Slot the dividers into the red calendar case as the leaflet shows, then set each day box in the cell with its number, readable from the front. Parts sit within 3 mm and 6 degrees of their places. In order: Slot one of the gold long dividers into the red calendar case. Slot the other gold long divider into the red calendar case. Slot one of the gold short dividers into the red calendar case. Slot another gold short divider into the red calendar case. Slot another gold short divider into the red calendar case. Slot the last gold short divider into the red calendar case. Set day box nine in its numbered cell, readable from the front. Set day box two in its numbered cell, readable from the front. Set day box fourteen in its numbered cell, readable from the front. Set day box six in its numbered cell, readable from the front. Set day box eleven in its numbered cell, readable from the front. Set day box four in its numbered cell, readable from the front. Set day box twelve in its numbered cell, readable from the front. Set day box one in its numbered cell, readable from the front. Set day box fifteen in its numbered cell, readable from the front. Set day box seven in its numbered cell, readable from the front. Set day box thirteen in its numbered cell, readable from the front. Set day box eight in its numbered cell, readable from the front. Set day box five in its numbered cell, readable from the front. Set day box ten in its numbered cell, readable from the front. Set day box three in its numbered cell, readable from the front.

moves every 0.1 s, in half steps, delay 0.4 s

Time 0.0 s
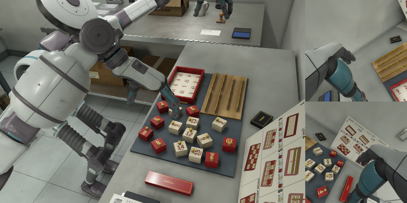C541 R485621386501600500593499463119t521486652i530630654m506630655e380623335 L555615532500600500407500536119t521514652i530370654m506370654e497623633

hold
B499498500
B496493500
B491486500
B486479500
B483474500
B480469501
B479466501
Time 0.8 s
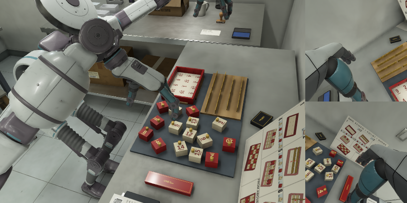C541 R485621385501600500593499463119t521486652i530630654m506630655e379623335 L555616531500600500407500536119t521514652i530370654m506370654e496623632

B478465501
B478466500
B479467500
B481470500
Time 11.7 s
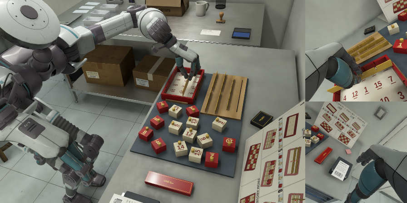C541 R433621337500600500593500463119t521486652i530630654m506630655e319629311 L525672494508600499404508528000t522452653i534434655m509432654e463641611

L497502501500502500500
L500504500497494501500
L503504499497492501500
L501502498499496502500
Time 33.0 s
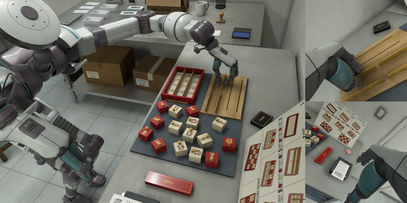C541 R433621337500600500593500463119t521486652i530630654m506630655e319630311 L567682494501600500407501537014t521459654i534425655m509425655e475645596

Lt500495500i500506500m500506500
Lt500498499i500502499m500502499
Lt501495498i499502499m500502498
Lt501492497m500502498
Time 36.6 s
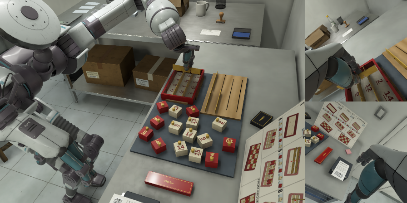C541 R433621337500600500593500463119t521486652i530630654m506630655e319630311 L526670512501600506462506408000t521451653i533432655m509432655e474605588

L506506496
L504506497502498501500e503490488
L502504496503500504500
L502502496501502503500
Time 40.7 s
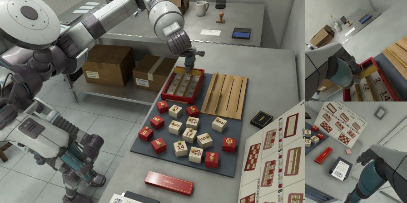C541 R432621337500600500593500463119t521486652i530630654m506630655e319630311 L527673510497599511467510406000t521451653i533433655m509432655e477602581

L501502498500500500500
hold
hold
hold
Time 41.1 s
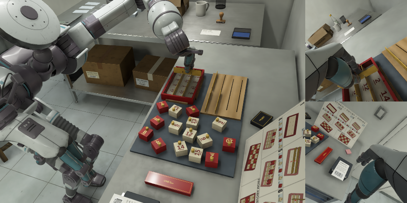C541 R432621337500600500593500463119t521486652i530630654m506630655e319630311 L527673510501600509466508406000t521451653i533433655m509432654e476602584

hold
L500504500
hold
L500502500500502500500
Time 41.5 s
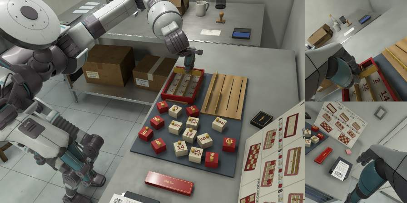C541 R432621337500600500593500463119t521486652i530630654m506630655e319630311 L527673510501600509466508406000t520451653i533433655m509432655e476602583

L500498500500500500500
L502496505500494504500
L502496505501492507500
L503500504t502494498
L500504500
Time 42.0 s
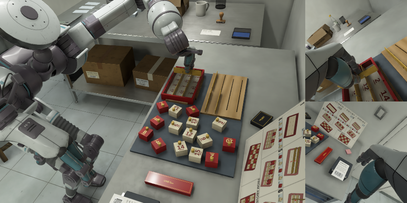C541 R432621337500600500593500463119t521486652i530630654m506630655e319630311 L527673510501600509466508406000t521451653i533433655m509432655e476602583

L500506500501500503500
L501504498503502504500
L502504496503504504500
L502504496501504503500
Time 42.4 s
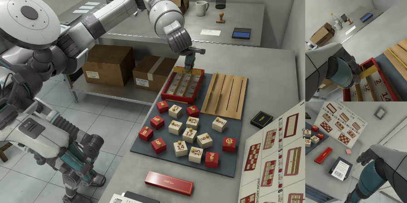C541 R433621337500600500593500463119t521486652i530630654m506630655e319630311 L527673511497600509469508405000t521451653i533433655m509432655e476602583

L501504498501506503500
L499504497501508503500e498494499
L498504495500508500500
L502502501500498500500
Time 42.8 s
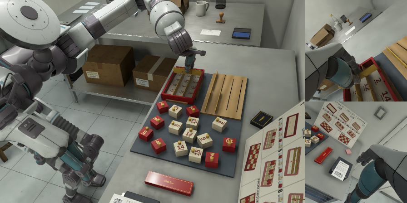C541 R432621337500600500593500463119t521486652i530630654m506630655e319630311 L527673510495599510467508406000t521451653i533433655m509432655e477602582

L503502504500496500500
L503502504
hold
hold
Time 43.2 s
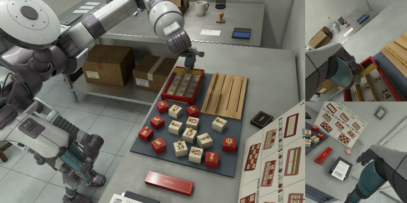C541 R432621337500600500593500463119t521486652i530630654m506630655e319630311 L526673510495599511463508407000t521451653i533432655m509433654e476601581

hold
hold
L500496500500502500500
L500492500499502502500
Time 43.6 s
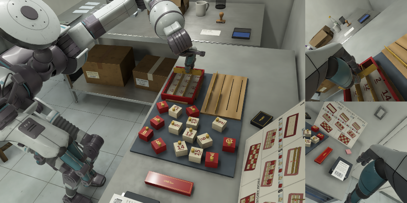C541 R432621337500600500593500463119t521486652i530630654m506630655e319630311 L527673510495599511465508407000t521451653i533432655m509432654e476602582

L501492503498502504500
L503496504496502505500
L501502503
L499506502499502502500
L500506500501500503500
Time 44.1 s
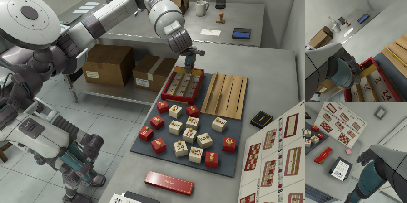C541 R433621337500600500593500463119t521486652i530630654m506630655e319630311 L527672510494599511464508407000t521451653i533432655m509432654e476601582

L501504498503500504500
L502502496503502504500
L502502496501506503500
L500502496501508503500
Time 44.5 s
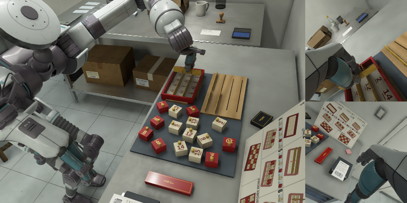C541 R433621337500600500593500463119t521486652i530630654m506630655e319630311 L527673511492599509462506408000t521451653i533432655m509432655e476602583

L497502496501508503500
L498502495499508502500
L498502495
L500504500499492497500t500494498i500504498m500503499
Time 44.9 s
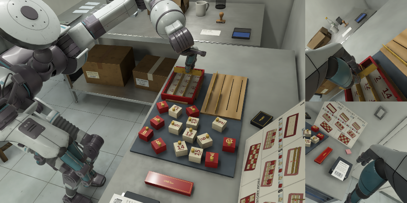C541 R433621337500600500593500463119t521486652i530630654m506630655e319630311 L527673510490599510460506408000t521451653i533432655m509432655e476602582

L501506503498484495500
L501504503499488497500
L500500500500502500500
L501500498501508503500
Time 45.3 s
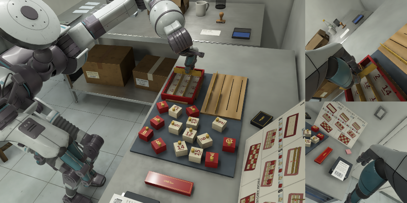C541 R432621337500600500593500463119t521486652i530630654m506630655e319630311 L527673509490599510458506409000t521451653i533433655m509432655e477602582

hold
L500502500
hold
hold
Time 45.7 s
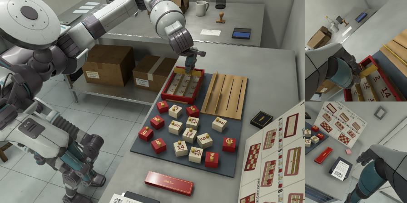C541 R433621337500600500593500463119t521486652i530630654m506630655e319630311 L527673510491599510460506408000t521451653i534433654m509432655e477603582

hold
L500498500500502500500
L500492500
L500488500
hold
L499500502503496499500
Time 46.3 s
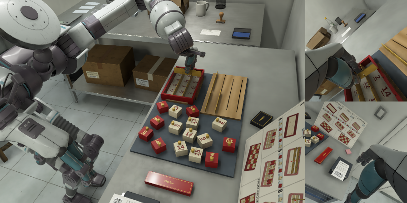C541 R433621337500600500593500463119t521486652i530630654m506630655e319630311 L527673510491599510459506409000t521451653i534433654m509432655e477603582

L500502504504494497500e500492496
L500500504502494496500
L500498504
L498504504e499496497
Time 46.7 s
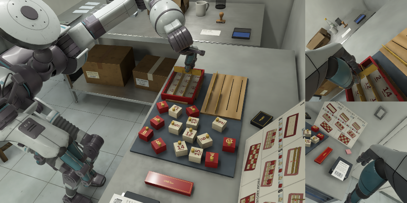C541 R432621337500600500593500463119t521486652i530630654m506630655e319630311 L527672510491599510459506409000t521451653i534433654m509432655e476602582

L500506500502500501500
L501504498503500504500t501494499i499503499m499504498
L504502497503502504500
L502502496501504503500
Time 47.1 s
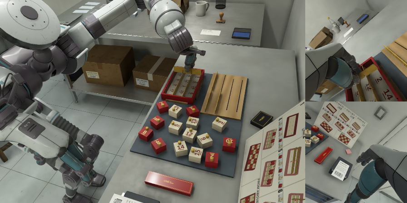C541 R433621337500600500593500463119t521486652i530630654m506630655e319630311 L527672511492599511463508408000t521451653i534433654m509432655e476601582

L499502497501506503500
L497500496501506503500
L498502495500508500500
L499502493500510500500
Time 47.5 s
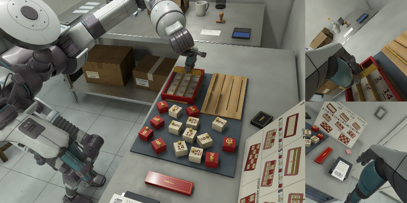C541 R433622337500600500593500463119t521486652i530630654m506630655e319630311 L527673510490599513462508408000t521451653i534433654m509432655e477601581

L499502497500500500500
L501504503497486496500
L501506503497484496500
L501504503
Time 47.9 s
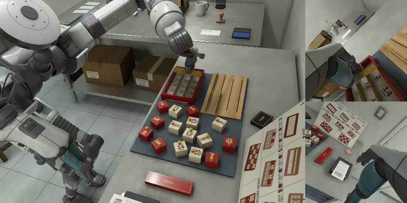C541 R433621337500600500593500463119t521486652i530630654m506630655e319630311 L526673509490599514457508410000t521451653i534433654m509432655e477601580

hold
L500500500500502500500
hold
hold
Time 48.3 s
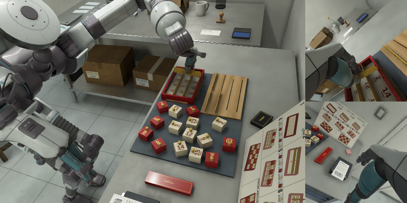C541 R432621337500600500593500463119t521486652i530630654m506630655e319630311 L526673509491599512463508407000t521451653i534433654m509432655e477601580

hold
hold
hold
L500500500
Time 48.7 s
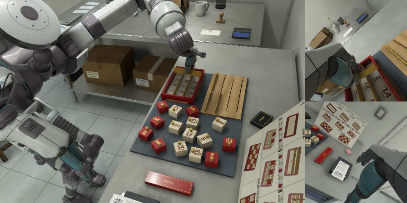C541 R433621337500600500593500463119t521486652i530630654m506630655e319630311 L526673509491599512462508408000t521451653i534433654m509432655e477601580

L500494500
L502492501499498502500e496488498
L503494504499494502500e498488495
L502496505500492504500e498488495
L502496505500490504500
L503498504498492504500
L502504501
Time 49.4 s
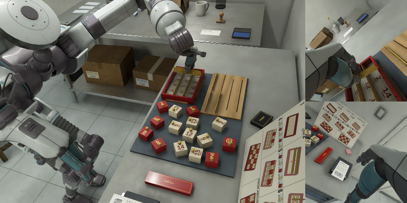C541 R433621337500600500593500463119t521486652i530630654m506630655e319630311 L527672510490599512463507408000t521451653i534433654m509432655e477600580

L502506501501500503500
L502504501503502504500
L501504498e501494494
L501502498501502503500
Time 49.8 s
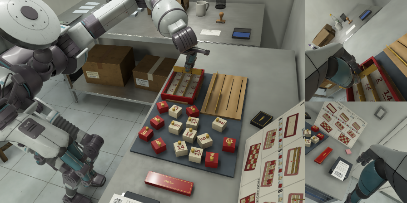C541 R433622337500600500593500463119t521486652i530630654m506630655e319630311 L527671510487599510468506405000t521451653i534433654m509432655e477599579

L500500496501504503500
L500502496501508503500
L498502495499510502500
L498502495500508500500
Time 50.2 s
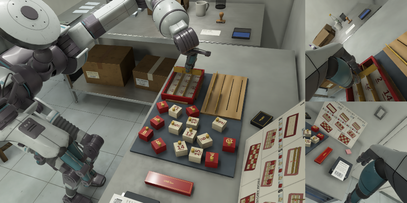C541 R433621337500600500593500463119t521486652i530630654m506630655e319630311 L527673511485598511468506406000t521451653i534433654m509432655e477599578

L499502497500502500500
L499504502499488497500
L500504504497484496500
hold
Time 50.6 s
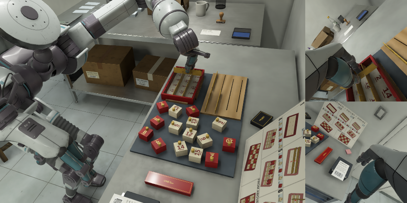C541 R433621337500600500593500463119t521486652i530630654m506630655e319630311 L527673510484598512463506407000t521451653i534433654m509433655e477599578

hold
hold
hold
L500500500
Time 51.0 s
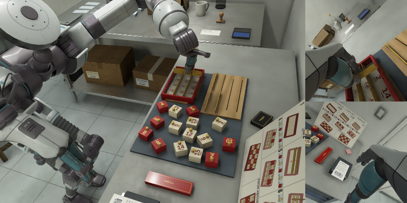C541 R433621337500600500593500463119t521486652i530630654m506630655e319630311 L527673510486598511468506405000t521451653i534433654m509432655e477600578

L500496500
L502492501e497490496
L502494505502498501500e496484494
L503498508503496504500e498488495
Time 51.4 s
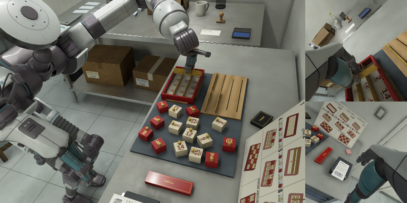C541 R432621337500600500593500463119t521486652i530630654m506630655e319630311 L527673510486598510468505405000t521451653i534433654m509432655e477600578

L503500508505496504500e499488493
L505498509505498504500
L505494509505498504500e498486490
L504496506503498504500e497486492
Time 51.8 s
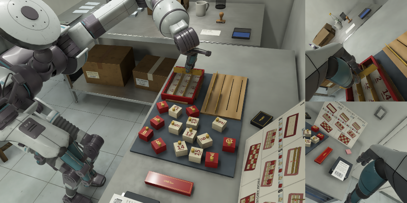C541 R433621337500600500593500463119t521486652i530630654m506630655e319630311 L527672510485598511469506405000t521451654i534433654m509432655e477597577

L501502503
L499506502501500503500
L500506500
L501504498503502504500
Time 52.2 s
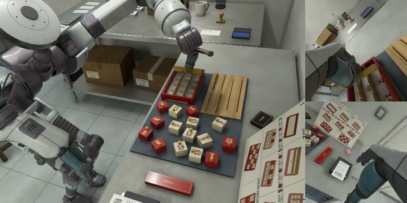C541 R433622337500600500593500463119t521486652i530630654m506630655e319630311 L528671512481597513471508405000t521451654i534433654m509432655e477595576

L502504496503504504500
L502502496501506503500
L500502496499506502500
L499502497499506502500
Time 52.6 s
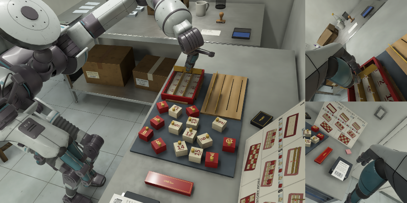C541 R433621337500600500593500463119t521486652i530630654m506630655e319630311 L528672513480597514471508405000t521451654i534433654m509432655e477595575

L499502497
L499504497
L498504499499494497500
L499504502500490496500t500493497i499503499
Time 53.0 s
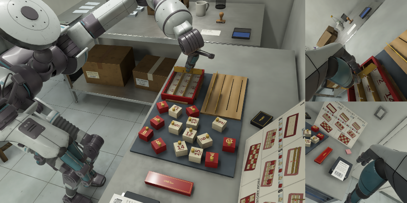C541 R433621337500600500593500463119t521486652i530630654m506630655e319630311 L528673512478596515467508406000t521451654i534433654m509433655e477595574

L501504503
hold
hold
hold
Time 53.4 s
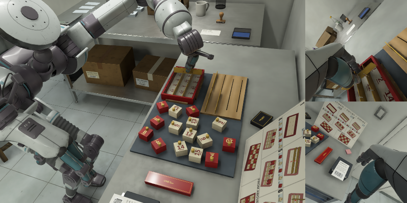C541 R433621337500600500593500463119t521486652i530630654m506630655e319630311 L528673511479597515468508406000t521451654i534433654m509433654e477595574

L500498500
L500496500
L501494503496502503500
L503494504495504506500
L504494506497504507500
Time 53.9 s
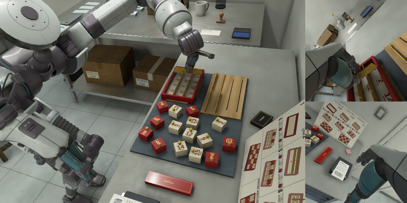C541 R432621337500600500593500463119t521486652i530630654m506630655e319630311 L528673512480597515470508405000t521452653i533433654m509433654e478596574

L502496505497504507500
L501500503
L500504500499502502500
L500506500501502503500
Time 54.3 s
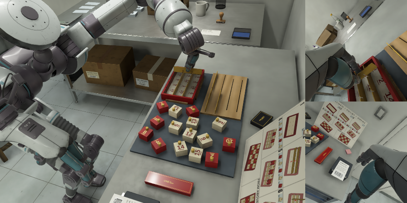C541 R433621337500600500593500463119t521486652i530630654m506630655e319630311 L528672512478597513469506405000t521452653i533433654m509433654e477596575

L501504498500502504500e502494492
L502504496500502504500
L502502496501504503500
L499504497502504501500
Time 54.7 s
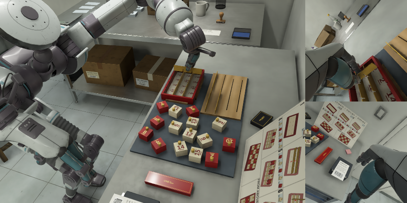C541 R433621337500600500593500463119t521486652i530630654m506630655e319630311 L528672513475596512467503406000t521452653i533433654m509433654e477596576

L499502497502506501500
L498502495501508503500
L498502495499506502500
L499504497499498497500
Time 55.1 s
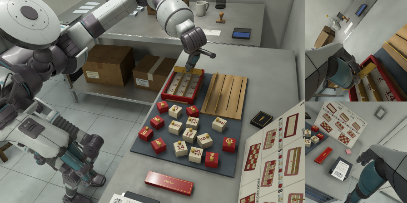C541 R432621337500600500593500463119t521486652i530630654m506630655e319630311 L528673512472595513465503406000t521452653i533433654m509433654e477596575

L501504503498488495500t500493498m500502499
L500502504499488497500
hold
hold
